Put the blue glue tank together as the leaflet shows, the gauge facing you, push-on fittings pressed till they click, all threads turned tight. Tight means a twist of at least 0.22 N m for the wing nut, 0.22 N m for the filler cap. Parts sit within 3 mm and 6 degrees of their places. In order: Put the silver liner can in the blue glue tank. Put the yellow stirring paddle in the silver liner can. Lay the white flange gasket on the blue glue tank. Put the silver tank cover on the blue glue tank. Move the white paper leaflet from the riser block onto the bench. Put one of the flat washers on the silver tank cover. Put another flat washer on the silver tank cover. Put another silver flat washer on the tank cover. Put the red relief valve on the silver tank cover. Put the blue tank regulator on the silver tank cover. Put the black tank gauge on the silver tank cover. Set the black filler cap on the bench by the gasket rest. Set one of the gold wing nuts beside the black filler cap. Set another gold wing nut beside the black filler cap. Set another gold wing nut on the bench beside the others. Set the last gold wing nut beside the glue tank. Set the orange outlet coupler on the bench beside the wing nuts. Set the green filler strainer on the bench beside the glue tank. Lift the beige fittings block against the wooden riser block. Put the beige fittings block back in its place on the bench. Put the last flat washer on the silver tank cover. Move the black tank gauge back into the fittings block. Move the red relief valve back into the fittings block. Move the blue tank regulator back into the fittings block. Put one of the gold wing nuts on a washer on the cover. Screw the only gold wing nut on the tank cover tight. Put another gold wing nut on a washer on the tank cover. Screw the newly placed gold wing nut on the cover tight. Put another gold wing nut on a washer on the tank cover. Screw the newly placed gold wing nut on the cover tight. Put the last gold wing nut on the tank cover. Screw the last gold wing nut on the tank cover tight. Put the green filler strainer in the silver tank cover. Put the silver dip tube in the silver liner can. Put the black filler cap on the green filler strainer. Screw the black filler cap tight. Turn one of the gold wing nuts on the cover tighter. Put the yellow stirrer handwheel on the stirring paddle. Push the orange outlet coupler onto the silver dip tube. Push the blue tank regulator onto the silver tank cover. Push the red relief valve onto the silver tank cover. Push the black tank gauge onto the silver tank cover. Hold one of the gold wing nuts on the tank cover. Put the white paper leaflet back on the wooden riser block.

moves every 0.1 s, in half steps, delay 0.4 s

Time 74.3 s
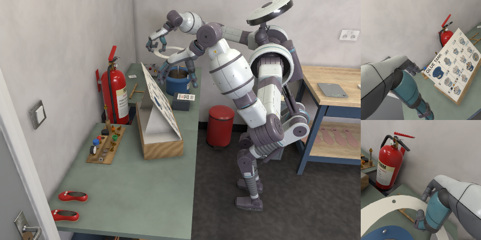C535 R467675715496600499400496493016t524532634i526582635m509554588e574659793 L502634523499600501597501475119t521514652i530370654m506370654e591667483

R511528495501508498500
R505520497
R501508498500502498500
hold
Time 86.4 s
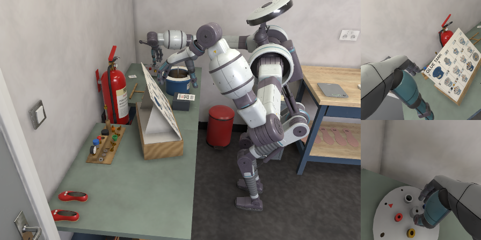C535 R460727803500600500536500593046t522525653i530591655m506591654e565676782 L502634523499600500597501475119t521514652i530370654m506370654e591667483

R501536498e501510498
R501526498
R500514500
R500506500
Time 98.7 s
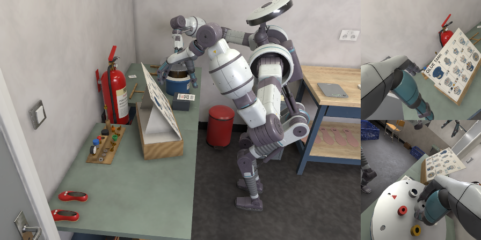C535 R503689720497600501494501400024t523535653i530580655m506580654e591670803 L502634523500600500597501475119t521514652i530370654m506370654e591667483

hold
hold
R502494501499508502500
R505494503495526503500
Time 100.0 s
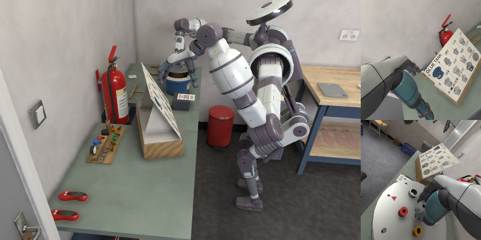C535 R505692720495600498481497402024t521535653i530579655m506580655e598672806 L502634523500600500597501475119t521514652i530370654m506370654e591667483

R500504500
R500504500
R502502501
R502502501
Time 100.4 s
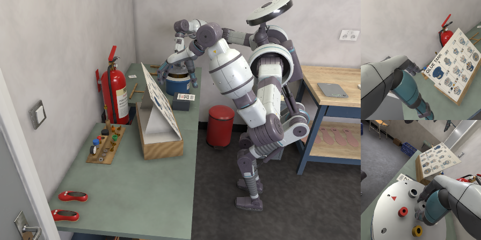C535 R505695720495600498481497402024t521535653i530579655m506580655e598673806 L502634523500600500597501475119t521514652i530370654m506370654e591667483

R502502500
hold
R500496500
hold
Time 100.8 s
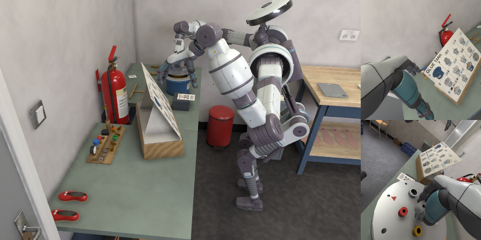C535 R505697720495600498481497402024t521535653i530579655m506580655e599674806 L502634523500600500597500475119t521514652i530370654m506370654e591667483

R502492500
hold
hold
hold
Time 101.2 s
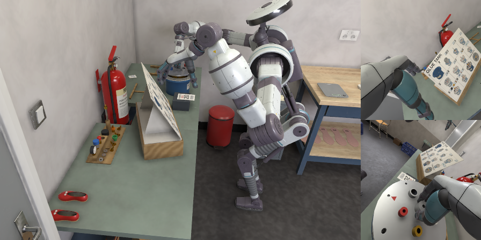C535 R505699720495600498481497402024t521535653i530579655m506580655e599674806 L502634523500600500597500475119t521514652i530370654m506370654e591667483

Rt505538485i499474490m501485493
R502490500
hold
hold
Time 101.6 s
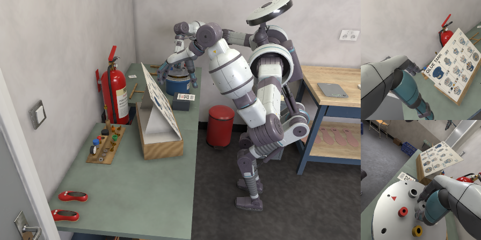C535 R505699720495600498481497402024t521535653i530579655m506580655e599674806 L502634523500600500597500475119t521514652i530370654m506370654e591667483

hold
hold
R501494498
R501496498501498498500
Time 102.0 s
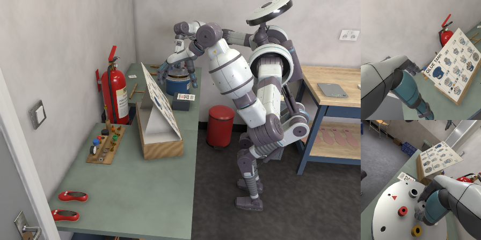C535 R505698720495600498481497402024t522535653i529579655m506580654e599674806 L502634523500600500597500475119t521514652i530370654m506370654e591667483

R501500498
R500500500
R500502500
R502502500
R502504500
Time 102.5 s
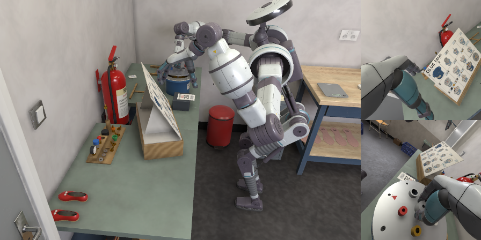C535 R505699720496600498481497402024t522535653i529579655m506579654e599674806 L502634523500600500597501475119t521514652i530370654m506370654e591667483

R502504500
R502504500
R502504500t502538485m500486494
R502504500
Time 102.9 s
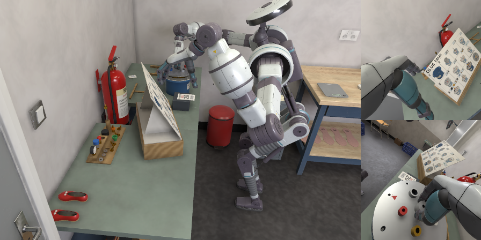C535 R505700720496600498482498402024t522535653i529579655m506579654e598675806 L502634523500600500597500475119t521514652i530370654m506370654e591667483

R502504500e502498501
R502504500e502498501
R502502500e502498501
hold
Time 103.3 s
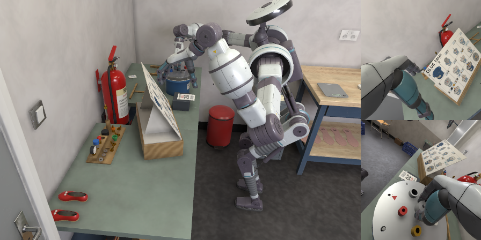C535 R505703720496600499482498402024t522535653i529579655m506579654e599676806 L502634523500600500597500475119t521514652i530370654m506370654e591667483

hold
hold
R500494500498500500500
R498498500
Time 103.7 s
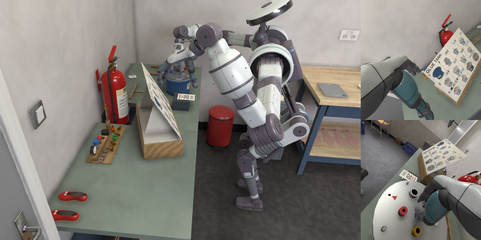C535 R505705720496600499482498402024t522535653i528579655m505579654e600677806 L502634523500600500597501475119t521514652i530370654m506370654e591667483

R496502501
R498502499500500500500
R498502499
R498504500
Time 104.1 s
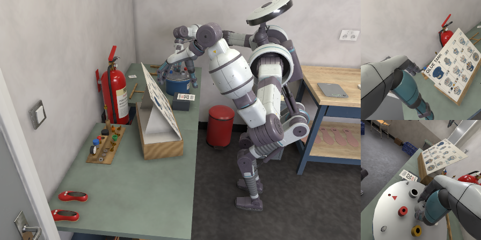C535 R505706720496600498482497402024t522535653i528579655m505579654e600677806 L502634523500600500597501475119t521514652i530370654m506370654e591667483

hold
hold
hold
R498500500
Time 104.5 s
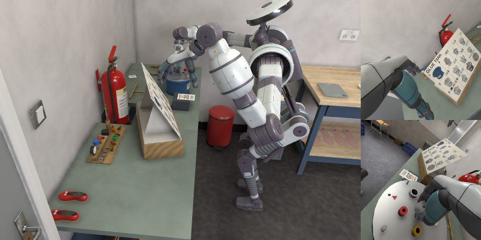C535 R504707720497600497482497402024t522535653i528579655m505579654e600678806 L502634523500600500597501475119t521514652i530370654m506370654e591667483

R498508500t501529490i501480494m501489496
Rt500510498i500493499m500496499
Rt500499500i499500500m500501500
Ri499501500
Rm500501500
Rt499500500i500501500m500501500
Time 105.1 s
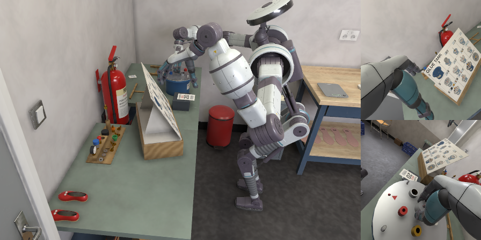C535 R504707720496600497482497402024t522535653i529579655m505579654e600678806 L502634523499600500597501475119t521514652i530370654m506370654e591667483

Rt499497500i500502499m500503500
Rt499493500i500506499m500507500
Rt499489500i501510499m500510500
R500506500500500498500t499489500i501508500m501507500
Rt499490500i501504500
